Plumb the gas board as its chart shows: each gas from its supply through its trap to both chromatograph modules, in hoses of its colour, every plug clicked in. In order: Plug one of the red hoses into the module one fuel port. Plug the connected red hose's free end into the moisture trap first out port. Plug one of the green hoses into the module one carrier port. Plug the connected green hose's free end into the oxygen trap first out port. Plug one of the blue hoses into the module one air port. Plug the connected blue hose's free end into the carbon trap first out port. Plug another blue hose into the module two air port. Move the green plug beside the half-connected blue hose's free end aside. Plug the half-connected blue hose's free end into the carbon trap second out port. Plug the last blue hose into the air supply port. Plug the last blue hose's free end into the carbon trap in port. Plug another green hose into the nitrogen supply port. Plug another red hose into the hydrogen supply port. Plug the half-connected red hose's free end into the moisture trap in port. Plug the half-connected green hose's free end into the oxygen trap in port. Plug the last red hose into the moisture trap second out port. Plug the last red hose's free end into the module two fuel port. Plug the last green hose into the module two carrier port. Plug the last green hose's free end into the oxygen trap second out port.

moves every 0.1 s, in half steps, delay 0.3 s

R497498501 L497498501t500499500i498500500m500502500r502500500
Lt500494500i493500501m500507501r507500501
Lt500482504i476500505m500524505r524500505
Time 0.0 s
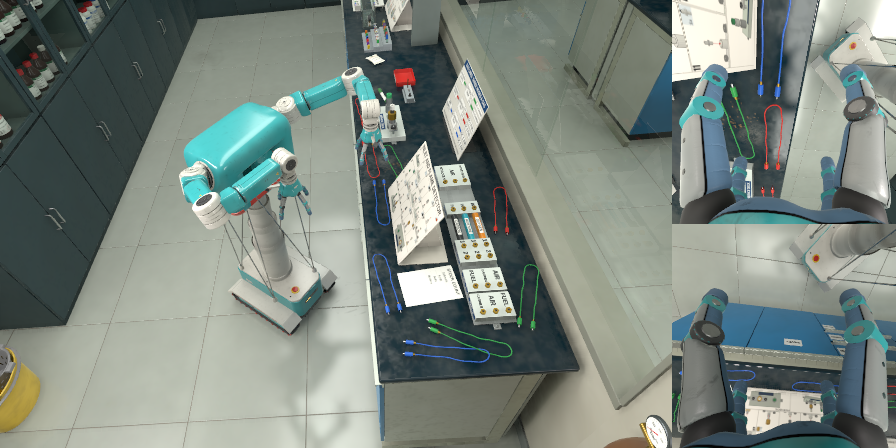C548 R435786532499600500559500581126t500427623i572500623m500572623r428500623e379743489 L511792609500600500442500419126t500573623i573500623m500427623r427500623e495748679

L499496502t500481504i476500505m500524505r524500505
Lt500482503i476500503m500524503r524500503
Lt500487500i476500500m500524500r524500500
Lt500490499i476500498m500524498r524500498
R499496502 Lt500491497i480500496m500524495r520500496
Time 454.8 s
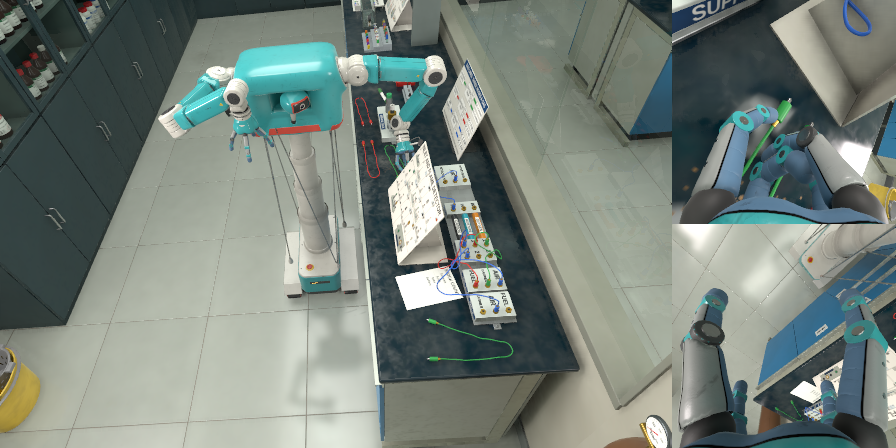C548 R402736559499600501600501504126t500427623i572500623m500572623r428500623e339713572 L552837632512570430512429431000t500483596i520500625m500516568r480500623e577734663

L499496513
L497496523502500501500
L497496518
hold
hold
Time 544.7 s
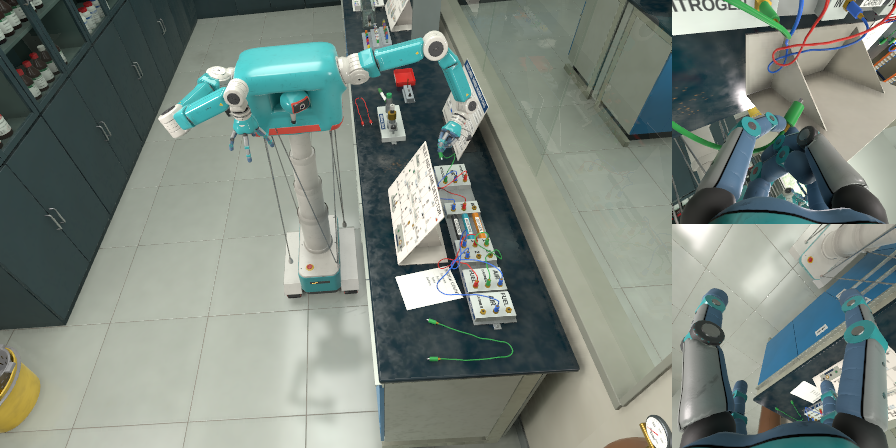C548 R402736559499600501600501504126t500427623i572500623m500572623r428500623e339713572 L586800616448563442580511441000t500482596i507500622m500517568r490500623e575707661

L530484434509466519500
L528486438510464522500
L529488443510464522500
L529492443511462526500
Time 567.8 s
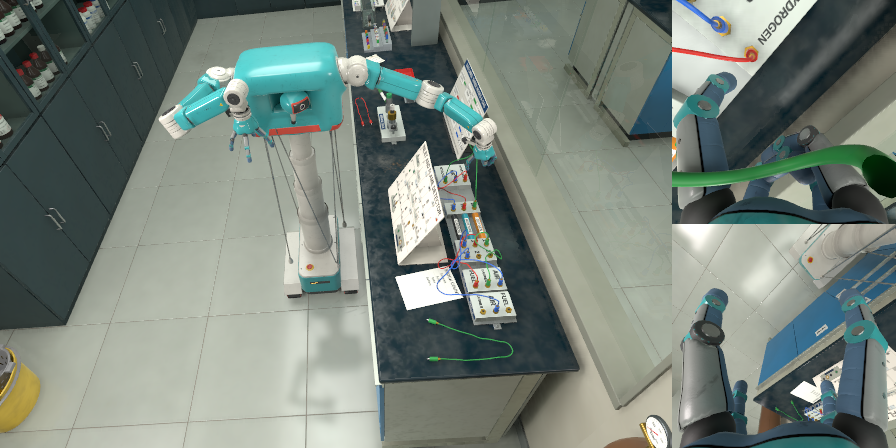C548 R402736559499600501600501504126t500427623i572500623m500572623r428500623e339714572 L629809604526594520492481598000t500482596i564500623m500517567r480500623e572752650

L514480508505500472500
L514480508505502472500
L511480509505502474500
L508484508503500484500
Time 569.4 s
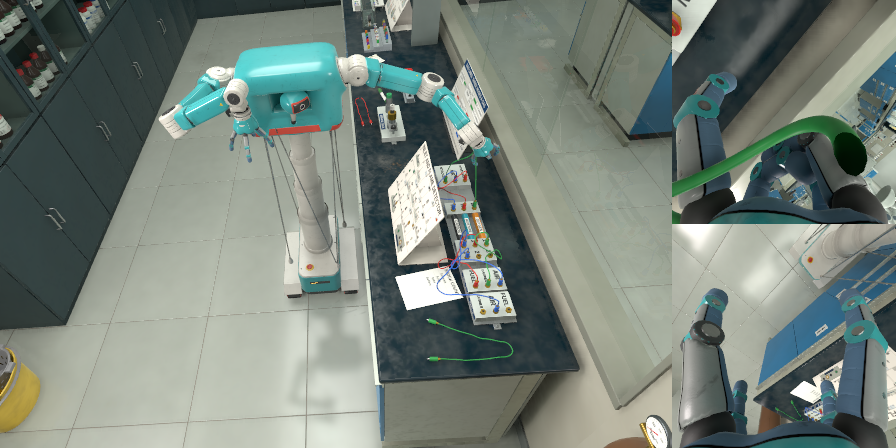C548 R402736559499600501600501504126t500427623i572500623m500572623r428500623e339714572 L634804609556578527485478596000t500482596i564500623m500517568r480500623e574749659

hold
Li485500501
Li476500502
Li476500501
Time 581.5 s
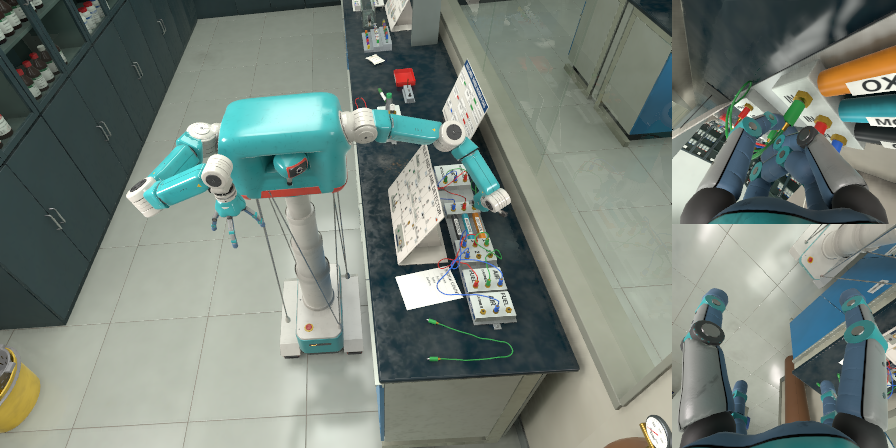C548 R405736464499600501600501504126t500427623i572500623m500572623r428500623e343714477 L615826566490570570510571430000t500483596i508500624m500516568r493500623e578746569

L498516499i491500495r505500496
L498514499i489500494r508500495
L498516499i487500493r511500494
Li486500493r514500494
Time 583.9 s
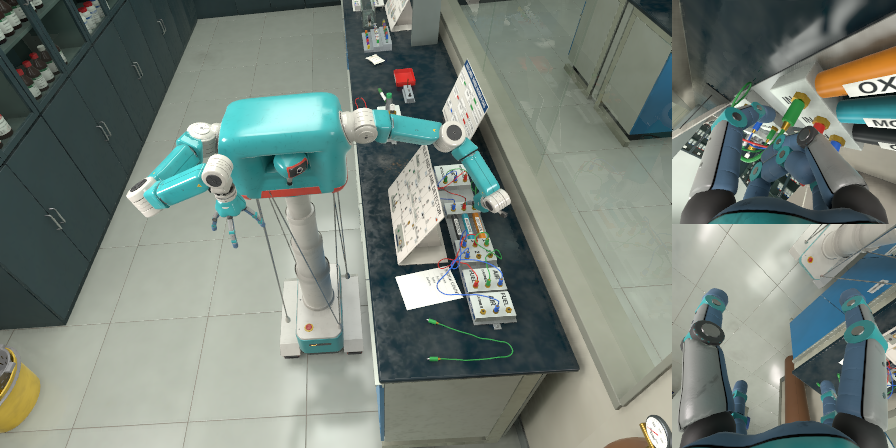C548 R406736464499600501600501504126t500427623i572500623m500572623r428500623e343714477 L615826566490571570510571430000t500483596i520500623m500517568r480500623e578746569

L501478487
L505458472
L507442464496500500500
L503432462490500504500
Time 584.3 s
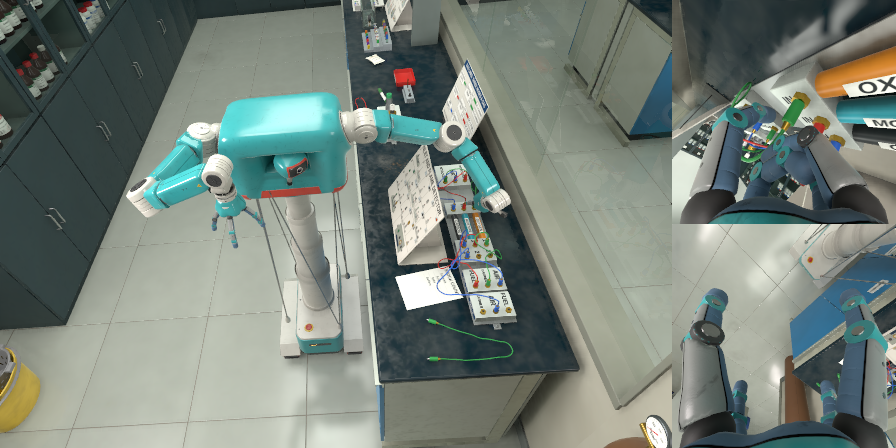C548 R406736464499600501600501504126t500427623i572500623m500572623r428500623e343714477 L615825565490571570510571430000t500482596i520500623m500517568r480500623e579745569

L494428452475498509500
L484430441462498512500
L473432424460498513500e503440514
L466434412464496513500e501458507
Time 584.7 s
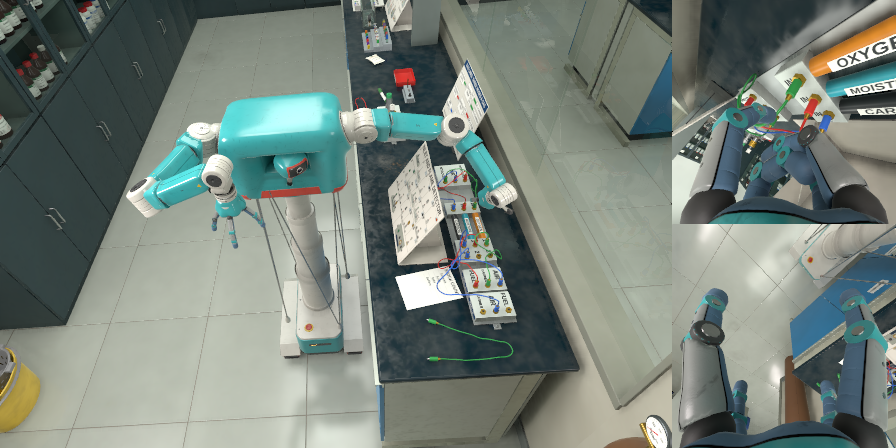C548 R406736464499600501600501504126t500427623i572500623m500572623r428500623e343714477 L614810553486579559508561421000t500483596i520500623m500517568r480500623e581734569

L460436405467496512500
L457440402469496511500
L456440399473494508500
L454440398473494508500
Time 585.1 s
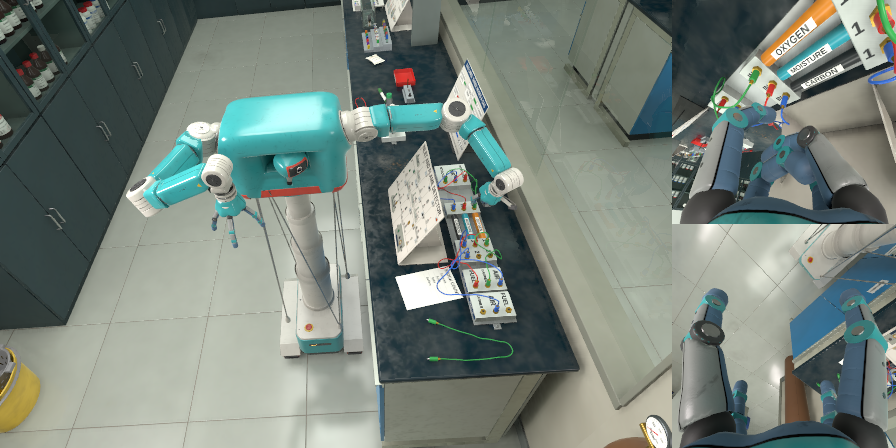C548 R406736464499600501600501504126t500427623i572500623m500572623r428500623e342714477 L607798535479590539505540409000t500482596i520500623m500517568r480500623e581723571

L453440396474496506500
L450444397475496507500
L447448400475494507500
L445454403476494505500
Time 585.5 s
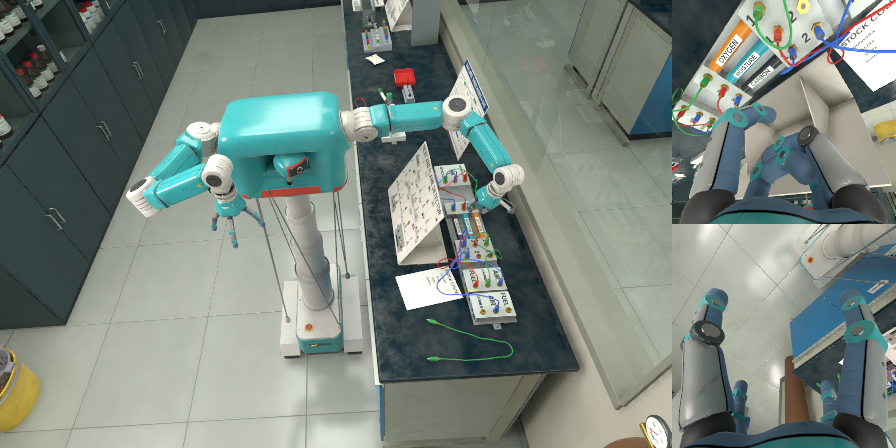C548 R406736464499600501600501504126t500427623i572500623m500572623r428500623e342714477 L597785512473594519506521402000t500482596i520500623m500517567r480500623e581721566

L442458406475494503500
L437462406475492503500
L432466409475492503500
L426468408473492502500
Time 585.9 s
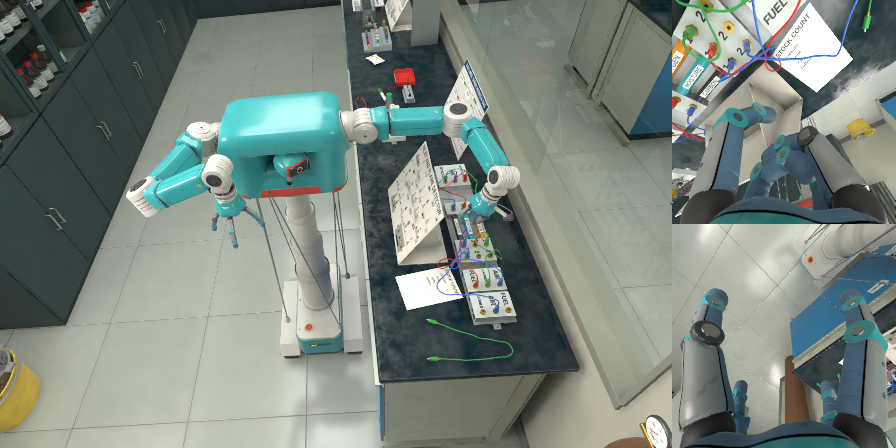C548 R406736464499600501600501504126t500427623i572500623m500572623r428500623e342714477 L585775489469595500510503401000t500483596i520500623m500517568r480500623e581723559

L420476412474492500500e495534461
L418482416475492498500
L422488428477492497500
L431494443482494497500
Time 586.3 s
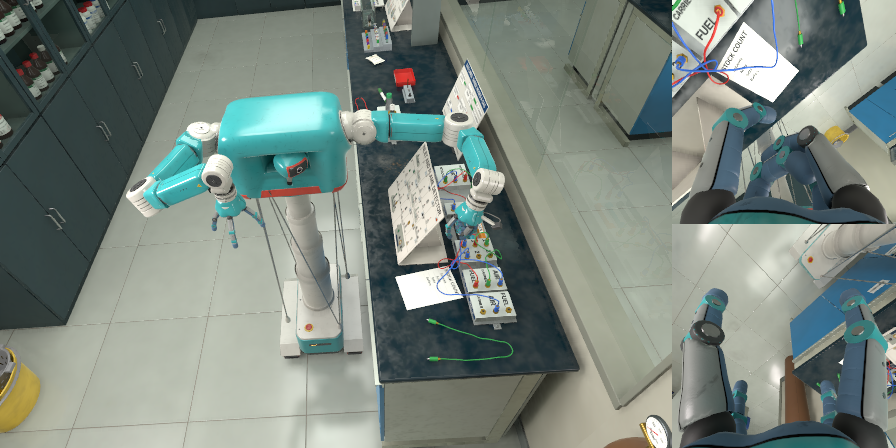C548 R406736464499600501600501504126t500427623i572500623m500572623r428500623e342714477 L568769468469593480516484402000t500482596i520500623m500517568r480500623e580729550

L447498460486496498500
L464500476490496498500
L482498490
hold
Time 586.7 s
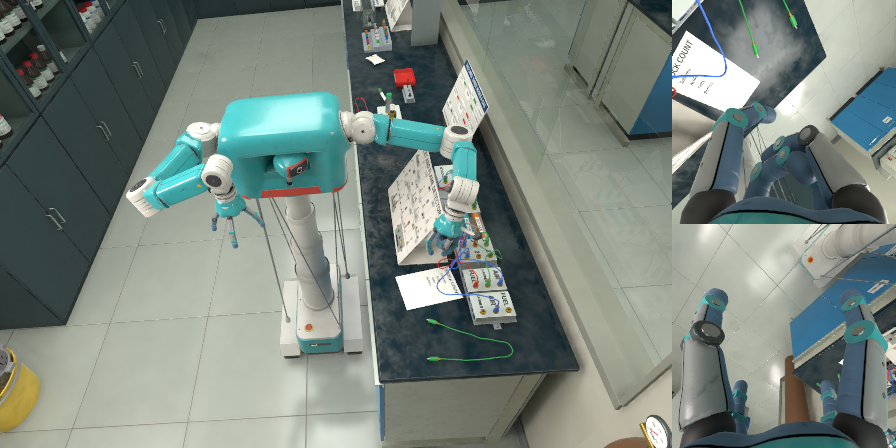C548 R405736464499600501600501504126t500427623i572500623m500572623r428500623e342714477 L554768454472590466520471406000t500483596i520500623m500517568r480500623e579734543

L499498502
hold
hold
B498500500
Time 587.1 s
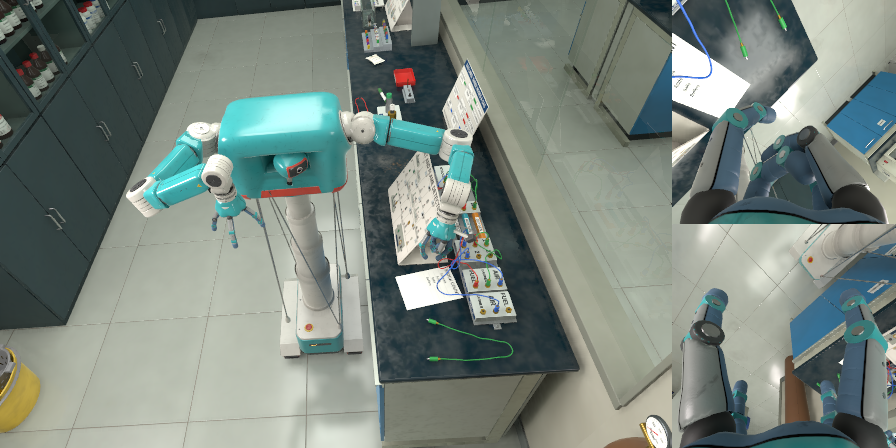C548 R406736464499600501600501504126t500427623i572500623m500572623r428500623e342714477 L551768453473589464521469407000t500482596i520500623m500517568r480500623e578734541

B495500500
B491500500
B487500500
B484500498
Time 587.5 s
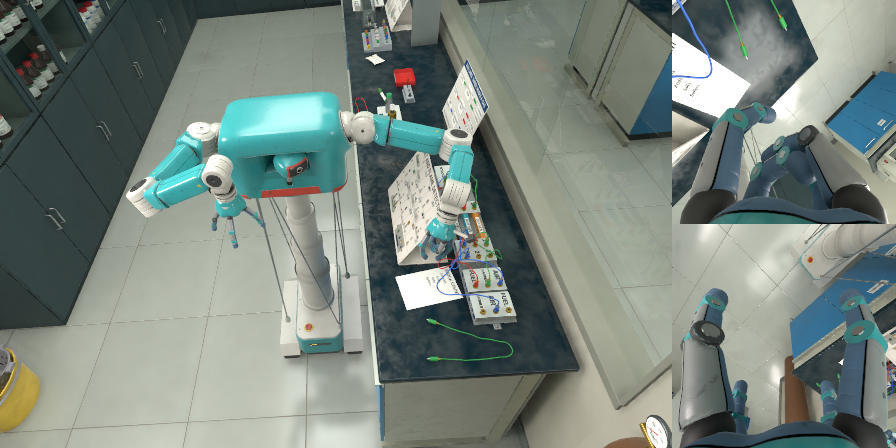C548 R406736465499600501600501504126t500427623i572500623m500572623r428500623e342714478 L551769453473589464520469407000t500482596i520500623m500517567r480500623e578735543

B481500497
B476501497
B472501497
B469501496
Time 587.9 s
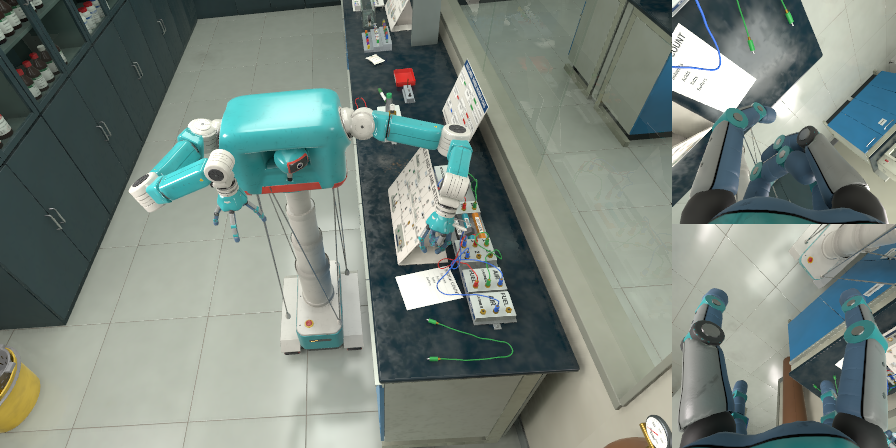C548 R406736472499600501600501504126t500427623i572500623m500572623r428500623e343714485 L552769461473589464521469407000t500483596i520500623m500517568r480500623e578734551

B466501496
B463501496
B459501497
B456501497
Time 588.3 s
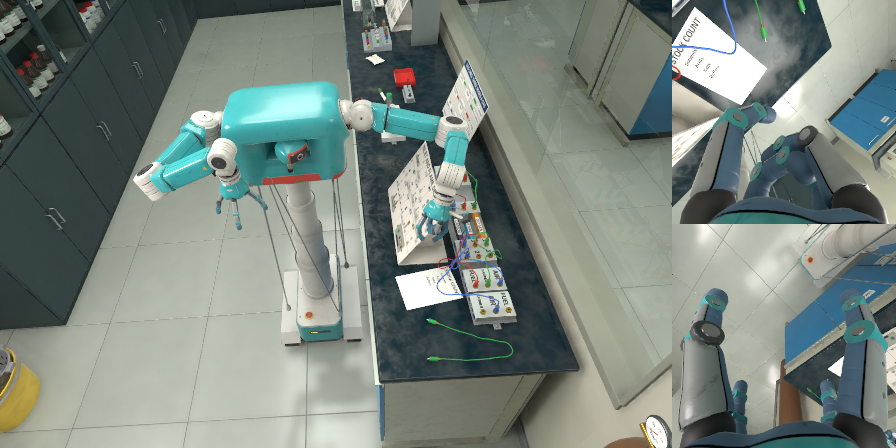C548 R405736487499600501600501504126t500427623i572500623m500572623r428500623e342714498 L551769477473589464521469407000t500482596i520500623m500517568r480500623e577735564

B453501497
B450501497
B447502497
B444502497
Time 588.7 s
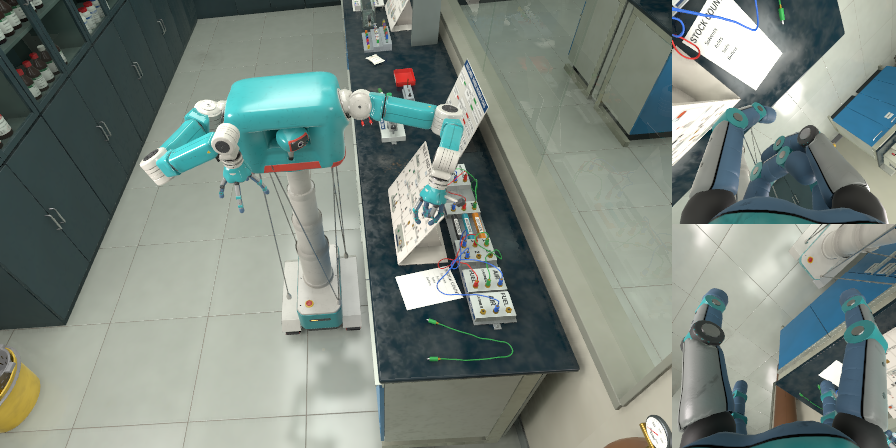C548 R404736507499600501600501504126t500427623i572500623m500572623r428500623e341714518 L550768497473589464521469407000t500483596i520500623m500517568r480500623e576735583

B442501500
B439501501
B437501501
B435501501
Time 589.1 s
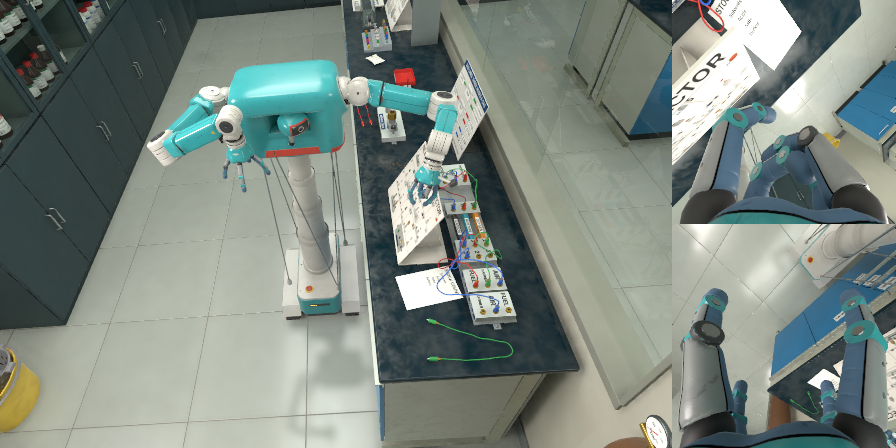C548 R402736533499600501600501503126t500427623i572500623m500572623r428500623e340714543 L548768521473589464520469407000t500482596i520500623m500517568r480500623e575735607

B434501502
B432501502
B431500502
B428500502
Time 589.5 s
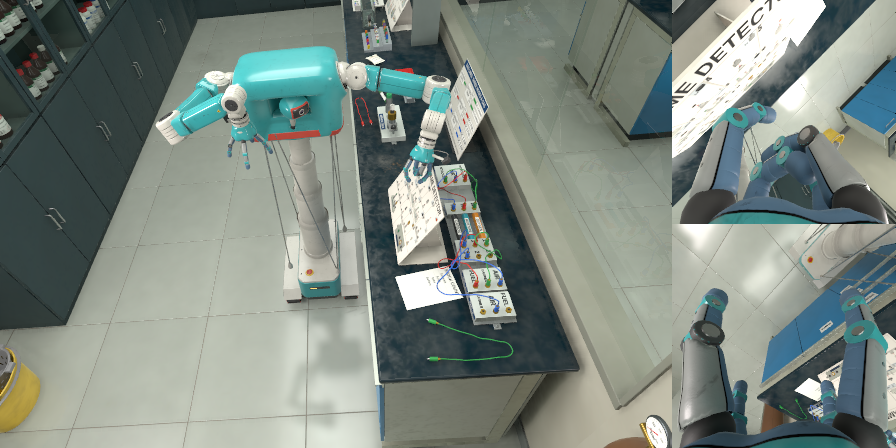C548 R401736561499600501600501503126t500427623i572500623m500572623r428500623e338714571 L547769550473589464520469407000t500482596i520500623m500517567r480500623e574735635

B428500502
B427500502
B426500502
B425500502
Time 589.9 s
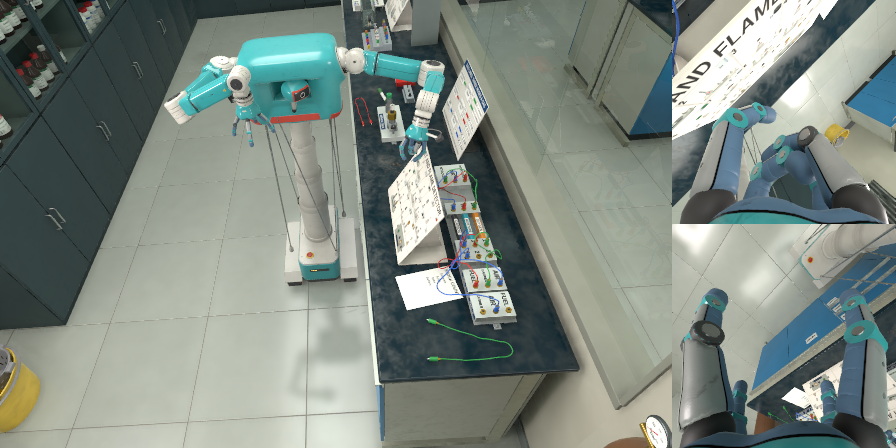C548 R400736589499600501600501503126t500427623i572500623m500572623r428500623e337714602 L546768577473589464520469407000t500483596i520500623m500517568r480500623e573735666

B426500502
B425500502
B425500502
B425500502
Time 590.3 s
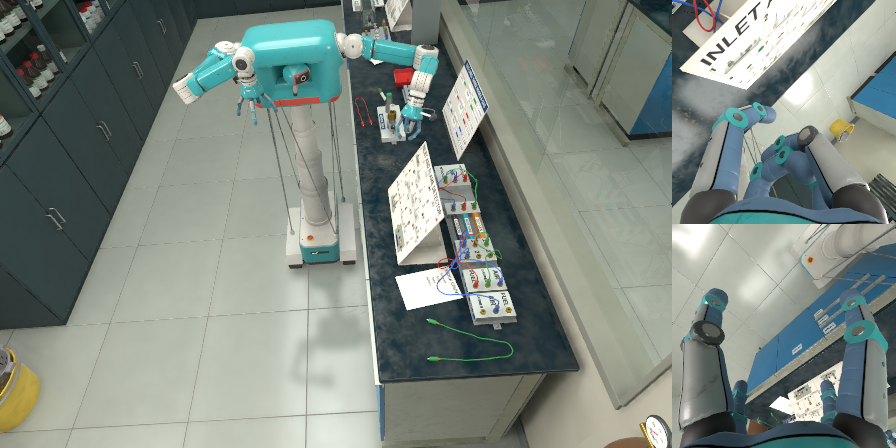C548 R399736622499600501600501503126t500427623i572500623m500572623r428500623e336714635 L545768610473589464520469407000t500482596i520500623m500517568r480500623e572735699

B424499501
B426499501
B427500500
B427500499
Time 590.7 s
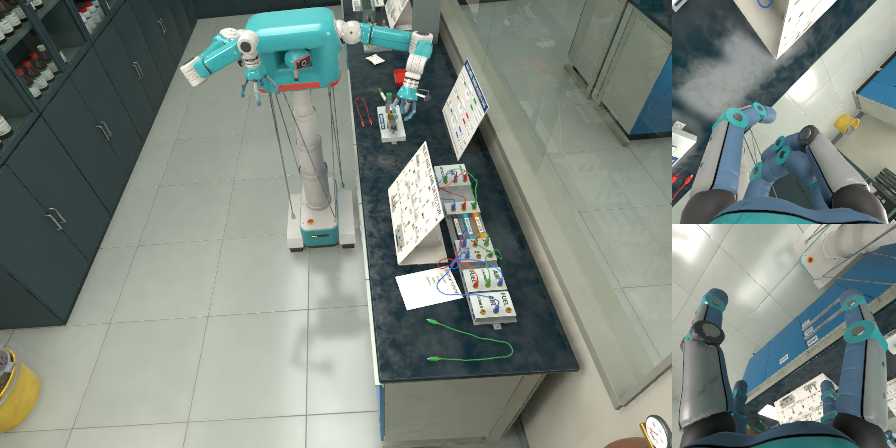C548 R398736655499600501600501504126t500427623i572500623m500572623r428500623e335714668 L544769644473589464521469407000t500483596i520500623m500517568r480500623e571735733

B429500499
B430500499
B431500500
B433500500
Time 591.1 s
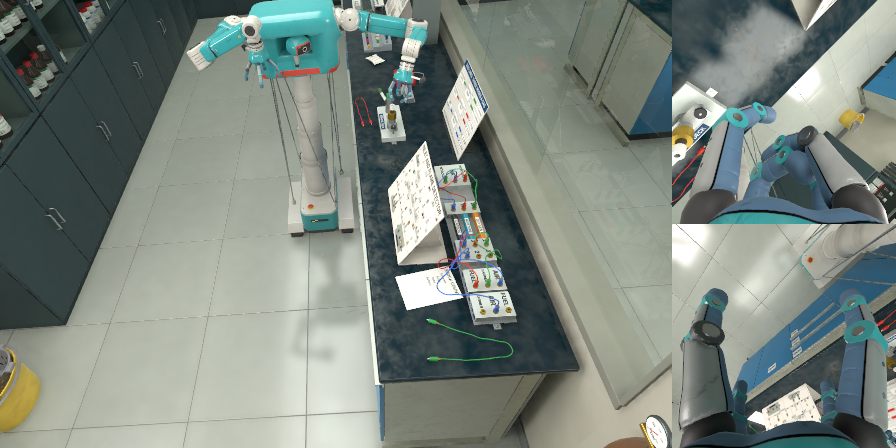C548 R397736687499600501600501504126t500427623i572500623m500572623r428500623e334714700 L543768676473589464521469407000t500482596i520500623m500517568r480500623e569735765

B435500500
B437500500
B439500500
B441500500
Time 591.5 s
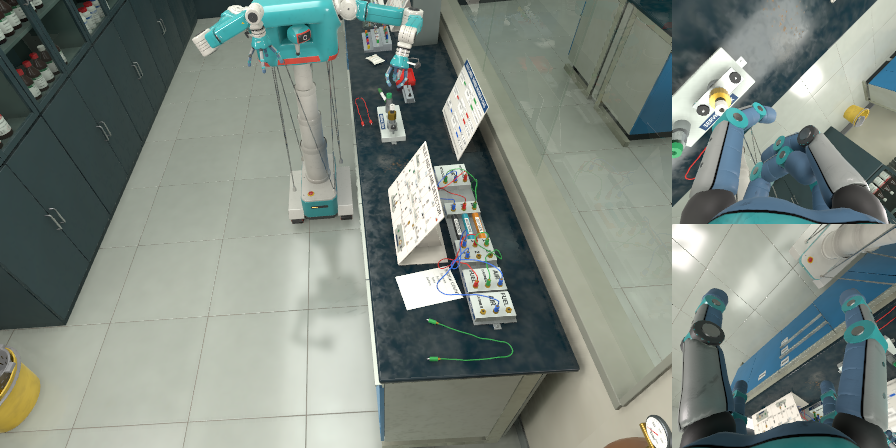C548 R395736717499600501600501504126t500427623i572500623m500572623r428500623e332714730 L541768706473589464521469407000t500482596i520500623m500517567r480500623e568735795

B444500500
B446500500
B449500500
B452500500
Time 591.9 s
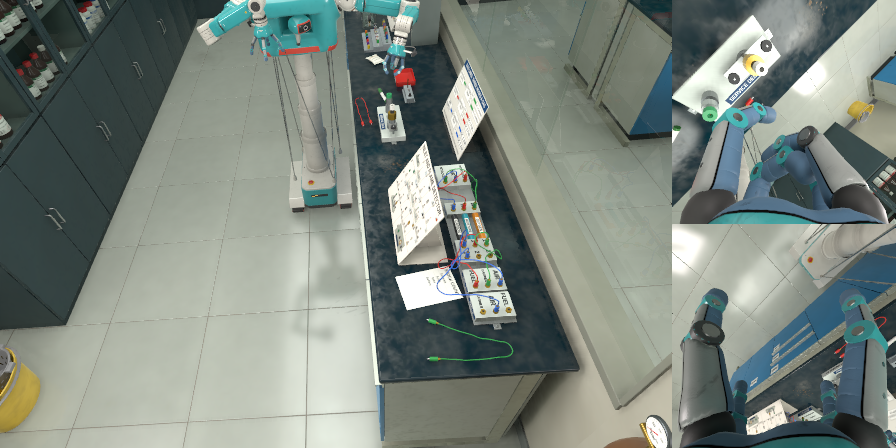C548 R394736743499600501600501504126t500427623i572500623m500572623r428500623e331714756 L540768732473589464521469407000t500483596i520500623m500517568r480500623e567735821

B455500500
B458500500
B461500500
B465500500
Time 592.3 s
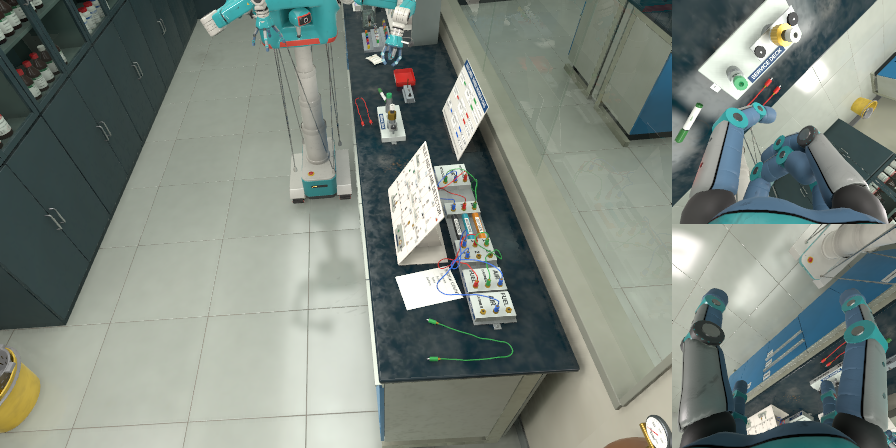C548 R393736765499600501600501504126t500427623i572500623m500572623r428500623e330714777 L539768754473589464521469407000t500482596i520500623m500517568r480500623e566735843

B468500500
B471500500
B475500500
B479500500
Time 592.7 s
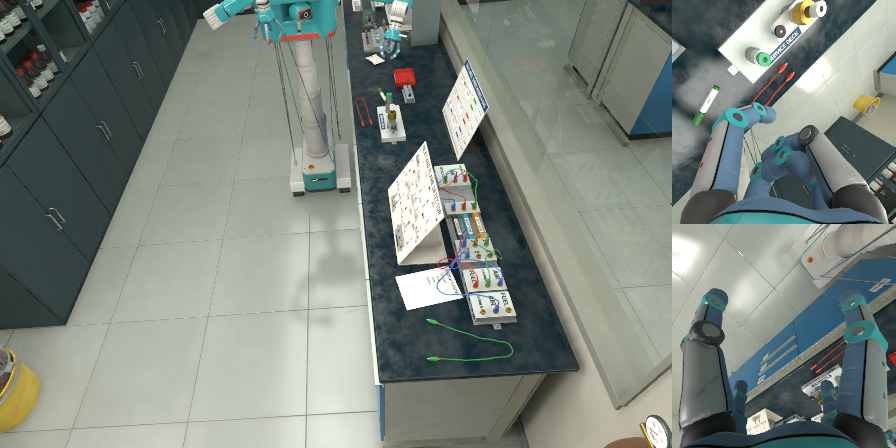C548 R393736780499600501600501504126t500427623i572500623m500572623r428500623e330714793 L538768770473589464521469407000t500483596i520500623m500517568r480500623e565735858

B482500500
B486500500
B490500500
B494500500
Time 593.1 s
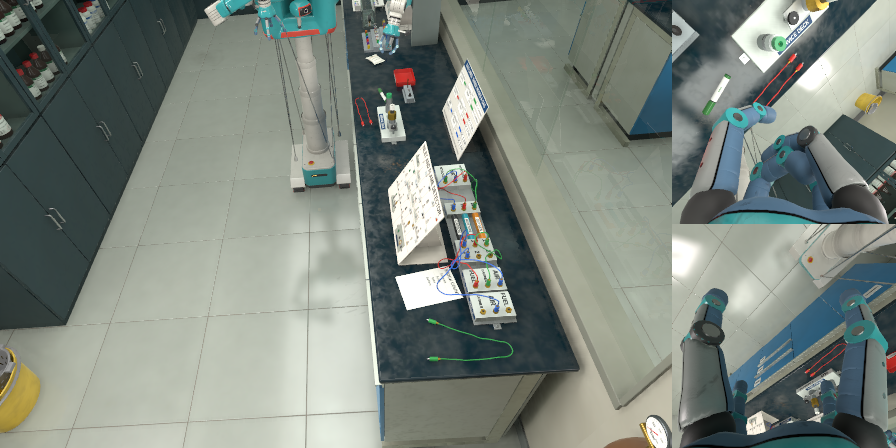C548 R392736790499600501600501504126t500427623i572500623m500572623r428500623e329714803 L538768779473589464521469407000t500482596i520500623m500517568r480500623e565735868

hold
hold
hold
hold
